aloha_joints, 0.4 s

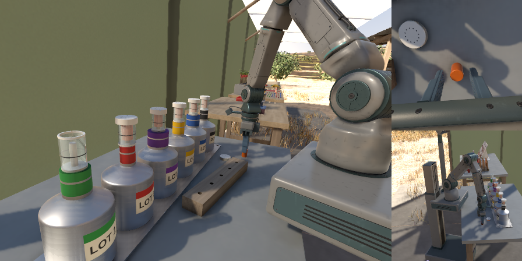R joints 23 37 -2 127 6 16 -51, 412 -168 40, 0 0 -100, 34 -94 0, 42. Torso joints 517. Base. Camera 49 613 338, 61 -75 -27, -76 -64 6
[0.408, 0.642, -0.042, 2.225, 0.102, 0.272, -0.888, 0.39, 0.517, 0.000, 0.000, 0.000]

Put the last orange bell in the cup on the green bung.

[0.408, 0.644, -0.043, 2.223, 0.102, 0.273, -0.887, 0.16, 0.517, 0.000, 0.000, 0.000]
